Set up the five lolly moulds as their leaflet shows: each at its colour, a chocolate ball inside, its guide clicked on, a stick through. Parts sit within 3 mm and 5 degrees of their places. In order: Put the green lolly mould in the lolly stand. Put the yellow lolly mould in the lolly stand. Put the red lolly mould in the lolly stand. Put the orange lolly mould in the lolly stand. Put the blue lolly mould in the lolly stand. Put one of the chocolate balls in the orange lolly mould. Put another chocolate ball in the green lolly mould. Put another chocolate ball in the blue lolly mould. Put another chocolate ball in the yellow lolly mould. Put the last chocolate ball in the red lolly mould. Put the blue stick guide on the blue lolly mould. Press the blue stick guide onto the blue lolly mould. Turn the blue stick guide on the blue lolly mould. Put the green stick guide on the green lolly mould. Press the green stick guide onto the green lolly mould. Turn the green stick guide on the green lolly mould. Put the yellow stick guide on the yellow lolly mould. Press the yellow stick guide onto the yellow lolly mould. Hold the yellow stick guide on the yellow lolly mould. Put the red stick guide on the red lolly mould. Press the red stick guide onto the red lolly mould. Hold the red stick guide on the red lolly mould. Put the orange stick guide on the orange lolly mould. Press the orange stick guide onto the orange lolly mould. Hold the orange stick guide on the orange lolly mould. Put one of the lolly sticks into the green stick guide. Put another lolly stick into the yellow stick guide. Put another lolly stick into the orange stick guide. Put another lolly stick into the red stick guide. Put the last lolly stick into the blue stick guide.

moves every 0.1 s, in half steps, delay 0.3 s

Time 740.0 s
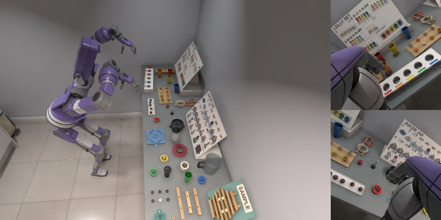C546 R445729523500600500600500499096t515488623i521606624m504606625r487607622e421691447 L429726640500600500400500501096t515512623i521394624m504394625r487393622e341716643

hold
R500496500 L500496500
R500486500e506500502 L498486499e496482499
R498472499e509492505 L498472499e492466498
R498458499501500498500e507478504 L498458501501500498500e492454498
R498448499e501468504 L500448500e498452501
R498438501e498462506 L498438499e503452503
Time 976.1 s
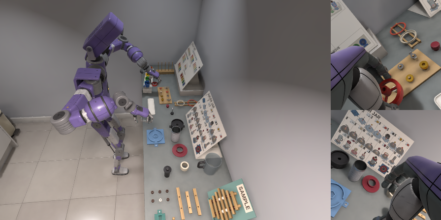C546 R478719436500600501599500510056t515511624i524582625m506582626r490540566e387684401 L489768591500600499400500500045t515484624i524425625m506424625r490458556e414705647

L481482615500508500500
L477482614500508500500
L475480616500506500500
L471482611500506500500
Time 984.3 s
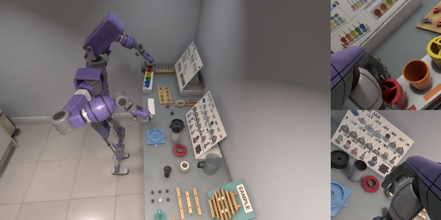C546 R478719436500600500599500510056t515511624i524582625m506582626r490540566e387684401 L474777664500600500401500517047t515485625i524423625m506423625r490460566e389693652

Lt501487498i499505499m500506498
Lr500500497
L500496500t501488498i499507499m500508498r500500497
L500488500
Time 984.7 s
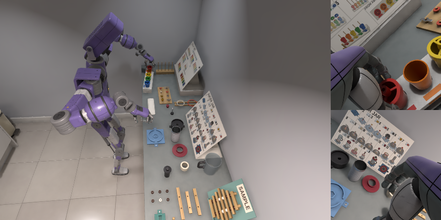C546 R478719436500600500599500510056t515511624i524582625m506582626r490540566e387684401 L474777664500600500401500517046t515485625i524423626m506423626r490460565e389693652

L500484500500506500500r500499497
L500486500500518500500
L500488500500528500500r500499497
L502488500500530500500
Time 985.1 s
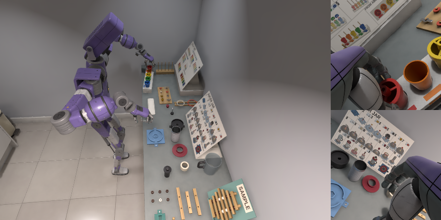C546 R478719436500600500599500510056t515511624i524582625m506582626r490540566e387684401 L474776665500600500401500517045t515484624i523425625m506424625r490460561e389692652

L500490500500530500500
L500490500500530500500t500487498m500506499r500499498
L500492500500524500500
hold
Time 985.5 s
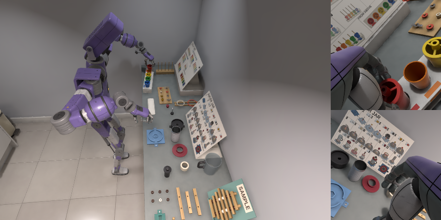C546 R478719436500600500599500510056t515511624i524582625m506582626r490540566e387684401 L474773664500600500405500532045t516485624i523425625m506424625r490458558e390693652

hold
hold
L496512500
L496524498
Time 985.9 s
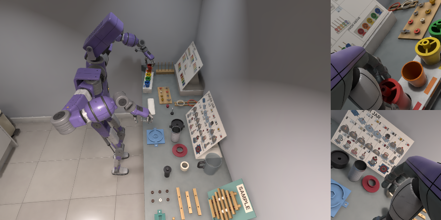C546 R478719436500600500599500510056t515511624i524582625m506582626r490540566e387684401 L474772664500600500412500547045t515484624i524425625m506423625r490457556e393694652

L496526498
L500518498
L500512500
L500508500
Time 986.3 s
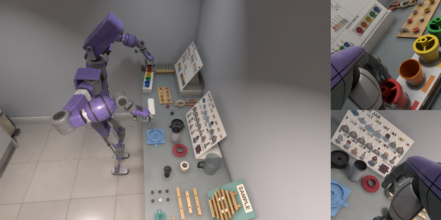C546 R478719436500600500599500510056t515511624i524582625m506582626r490540566e387684401 L473775664500600500412500547045t515484624i524425625m506423625r490457556e393695652

L500504500
hold
hold
Lt501491499i500504500m500505499
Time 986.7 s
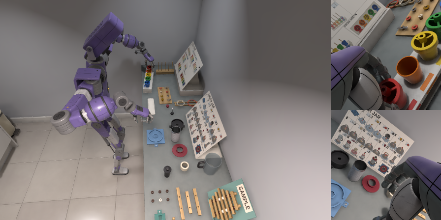C546 R478719436500600500599500510056t515511624i524582625m506582626r490540566e387684401 L473777664500600500412500547045t515484624i524425625m506423625r490457556e394696651

Lt500497500i500502500m500502500
Lt500501500i500499500m500499500
Lt500501500m500499500
Lt500501500i500498500m500498500
Lt500502500i500498500m500498500
Lt500505500i500494500m500494500r500501502
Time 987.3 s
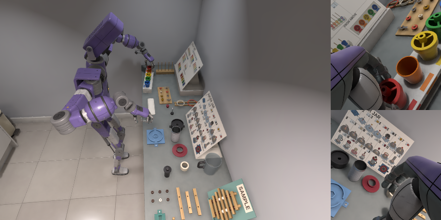C546 R478719436500600500599500510056t515511624i524582625m506582626r490540566e387684401 L474777664500600500412500547048t515486624i524423626m506422626r490457556e394696651

Lt500504500r500501505
Li500496500r500501505
Lr500501506
Lr500501505
Lr500501504
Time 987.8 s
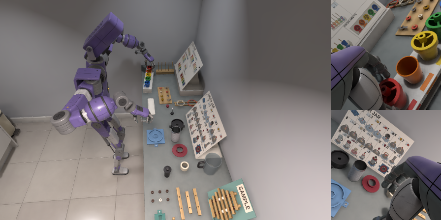C546 R478719436500600500599500510056t515511624i524582625m506582626r490540566e387684401 L474777664500600500412500547057t515490624i524418626m506417626r490458558e394696651

L500496500
L500478500
L500454498498498500500
L506430487498486500500
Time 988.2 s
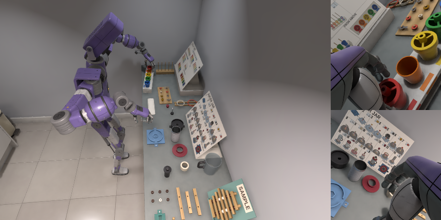C546 R478719436500600500599500510056t515511624i524582625m506582626r490540566e387684401 L474777664500600500412500547059t515491624i524416626m506416626r490460565e394696651

L511422473500474502500
L515442459500466502500
L515474461500462500500
L505512507500462500500
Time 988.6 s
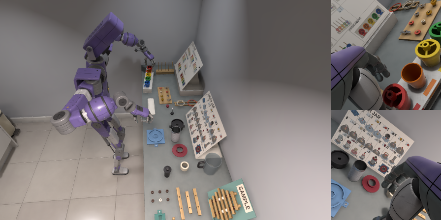C546 R478719436500600500599500510056t515511624i524582625m506582626r490540566e387684401 L474769663500600500410500544059t515491624i524416626m506416626r490460565e391692652

L495538564500464500500
L491552596498466500500
L490556604500466498500
L490556602500464498500
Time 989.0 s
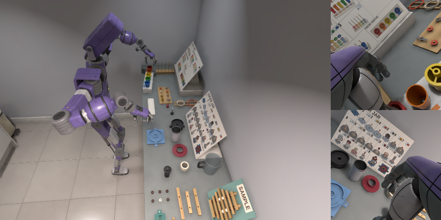C546 R478719436500600501599500510056t515511624i524582625m506582626r490540566e387684401 L476762658500600500402500520059t515491624i524416626m506416626r490460566e385688652

L491558598502466500500
L495554582502470500500
L495550564502476500500
L495546544502480500500
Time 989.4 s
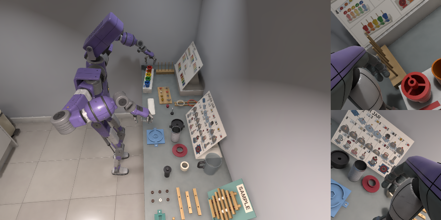C546 R478719436500600500599500510056t515511624i524582625m506582626r490540566e387684401 L474773678500600499400500496059t515491624i524416626m506416626r490460566e390693652

L497538528502484500500
L498524514
L500510504500496500500
hold
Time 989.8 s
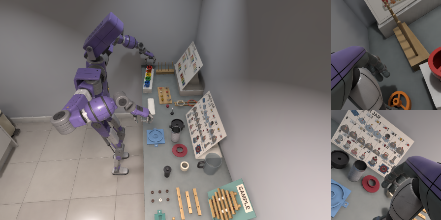C546 R478719436500600500599500510056t515511624i524582625m506582626r490540566e387684401 L473783692500600500403500478059t515491624i524416626m506416626r490460566e397700651

L500500500
L500502502
L500520500e512506497
L500538498
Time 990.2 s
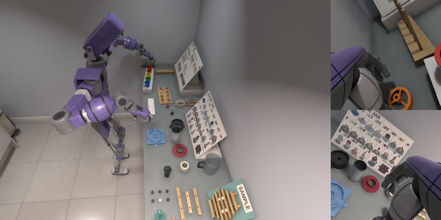C546 R478719436500600500599500510056t515511624i524582625m506582626r490540566e387684401 L473787694500600500404500473059t515491624i524416626m506416626r490460566e399702650

L502546498
L500544500
L500534500
L500522498
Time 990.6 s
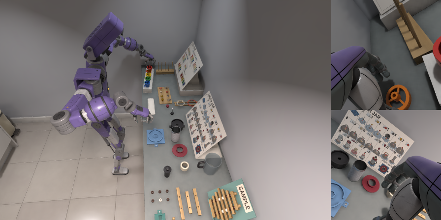C546 R478719436500600500599500510056t515511624i524582625m506582626r490540566e387684401 L473790694500600500404500473059t515491624i524416626m506416626r490460566e401704650

L498510500
L500504500
hold
hold
